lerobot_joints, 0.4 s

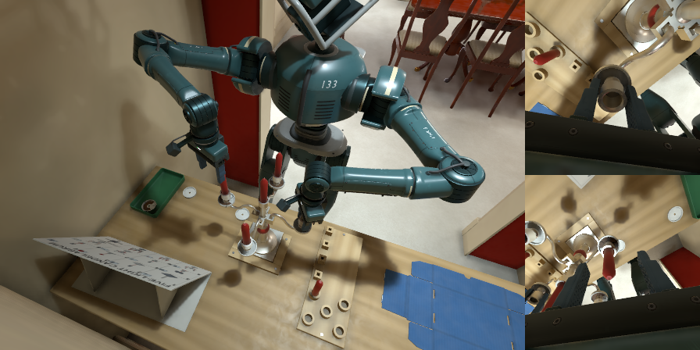R joints 117 41 -107 107 -70 86 81, 427 -159 361, 0 0 -100, -31 -95 0, 66. L joints 93 39 -99 115 -91 80 -158, 394 117 237, 0 -4 -100, -82 -58 2, 34. Torso joints 440. Base. Camera 840 176 961, -59 -26 -77, -41 91 1
{"right_j1.pos": 117.3, "right_j2.pos": 40.7, "right_j3.pos": -106.6, "right_j4.pos": 107.1, "right_j5.pos": -69.9, "right_j6.pos": 86.2, "right_j7.pos": 80.7, "right_grip.pos": 60, "left_j1.pos": 92.7, "left_j2.pos": 39.0, "left_j3.pos": -98.9, "left_j4.pos": 115.4, "left_j5.pos": -90.9, "left_j6.pos": 80.5, "left_j7.pos": -158.4, "left_grip.pos": 31, "t1.pos": 440.0, "forward.pos": 0.0, "left.pos": 0.0, "turn_left.pos": 0.0}

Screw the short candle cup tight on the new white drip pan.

{"right_j1.pos": 117.2, "right_j2.pos": 40.7, "right_j3.pos": -106.7, "right_j4.pos": 107.1, "right_j5.pos": -70.1, "right_j6.pos": 86.0, "right_j7.pos": 80.7, "right_grip.pos": 60, "left_j1.pos": 92.6, "left_j2.pos": 39.0, "left_j3.pos": -98.9, "left_j4.pos": 115.6, "left_j5.pos": -91.3, "left_j6.pos": 80.6, "left_j7.pos": -130.8, "left_grip.pos": 41, "t1.pos": 441.0, "forward.pos": 0.1, "left.pos": -0.1, "turn_left.pos": 0.0}
